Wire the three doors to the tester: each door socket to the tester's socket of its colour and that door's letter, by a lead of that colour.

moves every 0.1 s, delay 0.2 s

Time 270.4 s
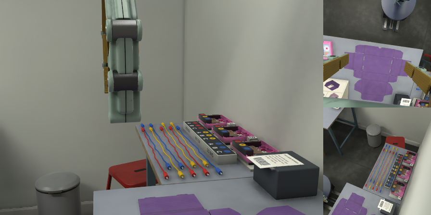C512 R482521361500600500482500598176e408345373

hold
B505500500
B517500500
B532500500
B541500499
B540500499
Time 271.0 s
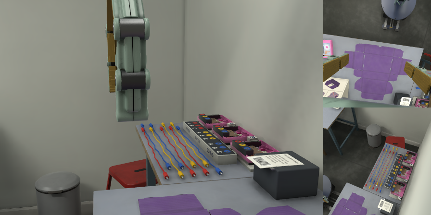C512 R486521362501600500482500598176e410345373

B528500499
hold
hold
hold
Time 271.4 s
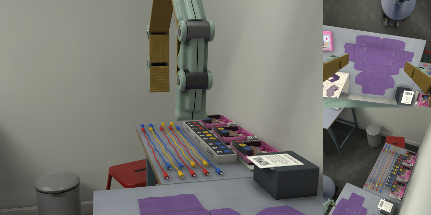C512 R500522364499600500482500598176e426345376

hold
hold
hold
R502500506500497502460
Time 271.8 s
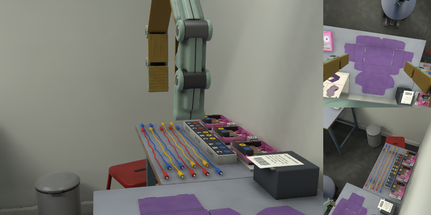C512 R499521364500600500482500598176e426345376

R504501514499494504460
R508501526498489507460
R511501537496484510500
R515502548495480513460
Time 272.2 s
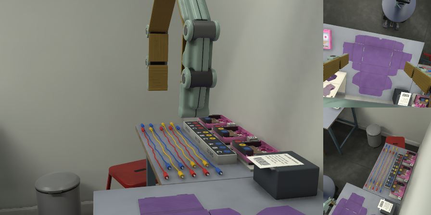C512 R500521368497600499477500597173e427346377

R517503556493477515460
R518503559491475515460
R517503561490475514460
R517503562489476513460
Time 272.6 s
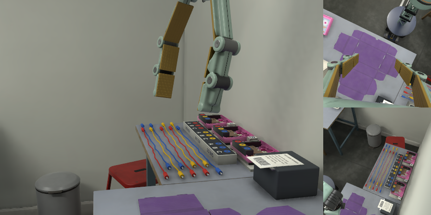C512 R506522384482598490453500588124e439354391

R517504562489476512460
R516505563487475510460
R515505562486475509460
R514506563485475508468
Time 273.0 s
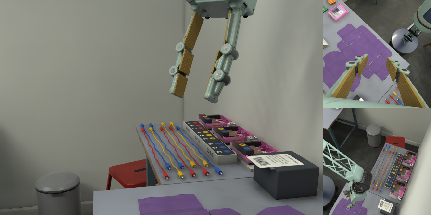C512 R514523412471589465422500563060e451368416

R514508562485475506500
R513510562484475505500
R513511562484475503500
R512513562484475502500
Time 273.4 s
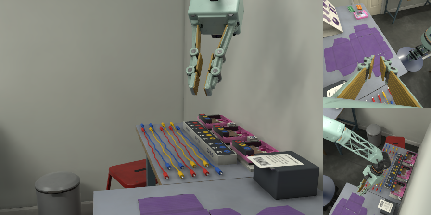C512 R520525438479576439405499533020e456384445

R510512560484475500500
R509511555485477499500
R508510547487480498500
R506508533490485498500
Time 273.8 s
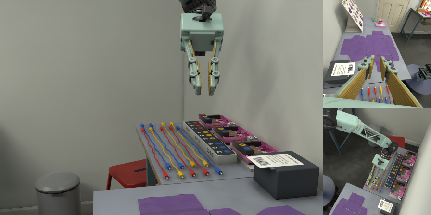C512 R525530463499561420400499500020e453401472

R503505521494490498500
R502503509497495498500
hold
hold
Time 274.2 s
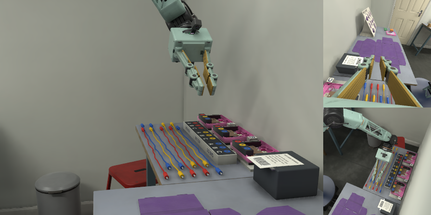C512 R527532475515550415402499483020e448412487

hold
hold
hold
R500501500
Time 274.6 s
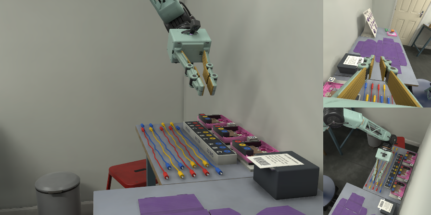C512 R527532475516550415402500482020e447413488

R500505500e499504500
R500511500e499510500
R500518500e499517500
R500522500e500521500
R500527500e501525501
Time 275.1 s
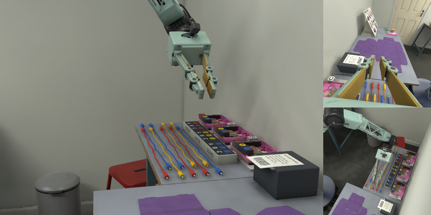C512 R527536475516550415402500482020e447414488

R500525500e500523501
R500522500e500521500
R500519500e499519500
R500520500e499519499
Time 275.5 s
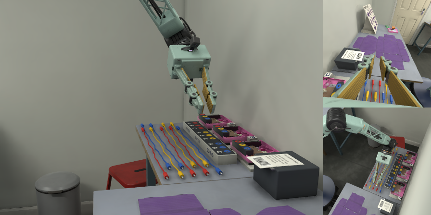C512 R527546475516550415402500482020e448424488

R500521500e499520499
R500522500e500521500
R500519500e500519500
R500518500e499518500
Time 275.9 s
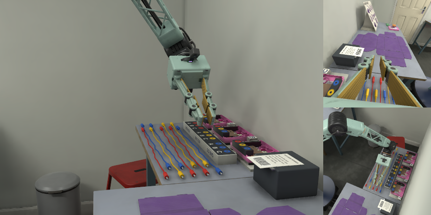C512 R527554475516550415402500482020e448432488

R500519500e499519499
R500522500e499521500
R500522500e500521500
R500520500e500520500
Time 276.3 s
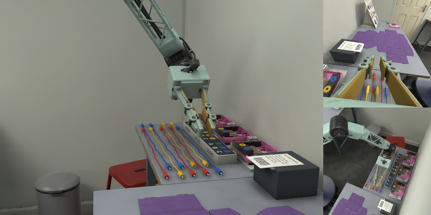C512 R527562475516550415402500482020e448441488

R500519500e499519500
R500521500e499520500
R500521500e500520500
R500519500e499519500
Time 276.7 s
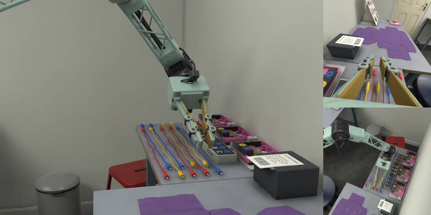C512 R527571475516550415402500482020e448449488

R500516500e499517499
R500513500e498515498
R500508500
R500503500
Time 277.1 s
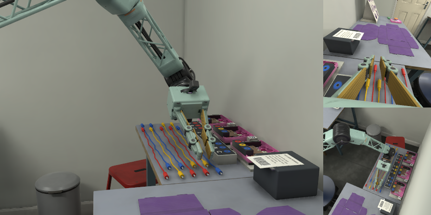C512 R527578475516550415402500482020e448457488

hold
hold
hold
hold
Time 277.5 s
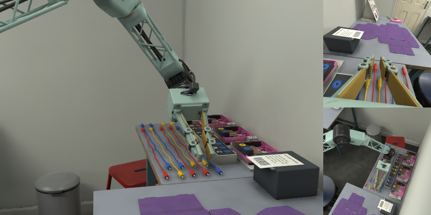C512 R527580475516550415402500482020e447459488

R501506500
R501512499
R501517499
R500517499
R500515500
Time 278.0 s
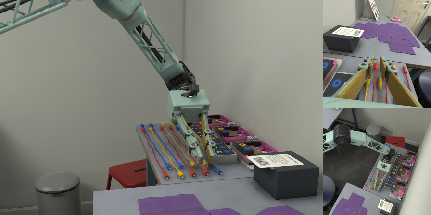C512 R527582475516550415402500482020e448461488

R500510500
R500504501
hold
R500501500501499500490
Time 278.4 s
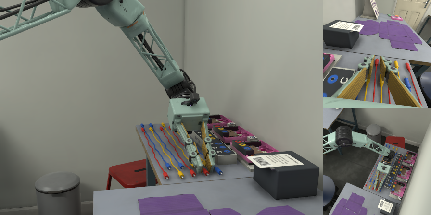C512 R527588475516549414402500482020e450465490

R500501500501500500490
R500501500501500500490
R500501500500500500488
hold
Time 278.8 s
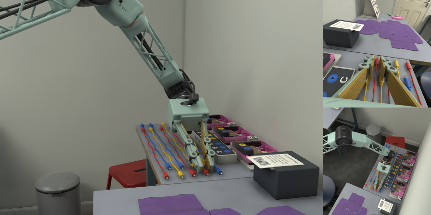C512 R527588475516550415402500481012e449465490

hold
hold
hold
hold
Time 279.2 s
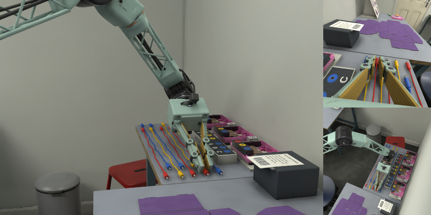C512 R527588475516550415402500481011e449465490

hold
R501497500
R500491501501501500500
R500482502503503501500
R500473503507506501500
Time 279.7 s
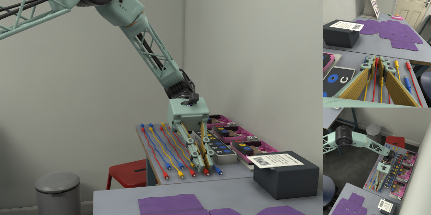C512 R527587475516550415402500481010e449465490

R500466503513512502500
R499461503518517502500
R498459503522521501500
R499459504524523500500
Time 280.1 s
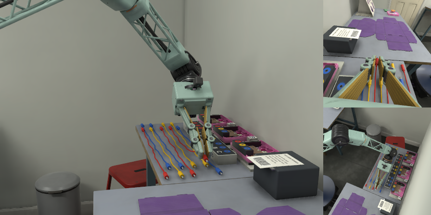C512 R527576476507560420400501492010e449456484

R500462505525524498500
R502466508525524496500
R507473511525525494500
R511478515524525492500
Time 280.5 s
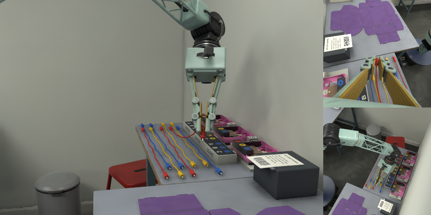C512 R527560478488582444403502523010e449440468

R515483518523525490500
R515486520522524488500
R516488522521524486500
R516488523520525484500
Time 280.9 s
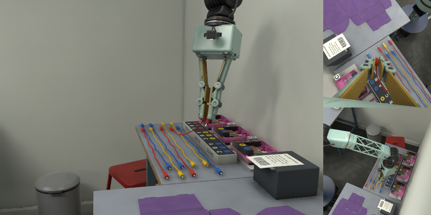C512 R531551485486596476417502555010e448427453

R515488524518525482500
R515489524517524480500
R518496523515524478500
R521503522512523477500
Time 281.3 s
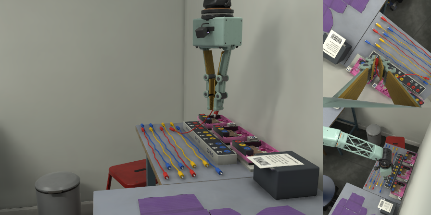C512 R538547494504600502441501581010e441415444

R521513518509519480500
R519518514506514484500
R518522510505512486500
R516527509504510488500
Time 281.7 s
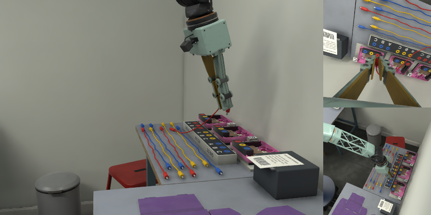C512 R546550502533594510468501595010e432407443

R514532508502508490500
R510531506501505493500
R505524504501503496500
R501514501
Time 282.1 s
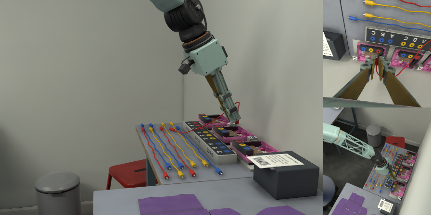C512 R553561505547588509481500598010e434411448

R500506500500500499500
R500501500
hold
hold
